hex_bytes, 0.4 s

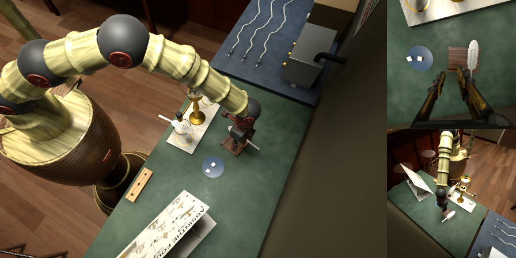R 130 911 378, -1 100 0, 63 1 78, 34. Base. Camera 1862, -6 89 45, 100 6 0

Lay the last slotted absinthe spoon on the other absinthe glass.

634AD490F80280F886BE2800800800
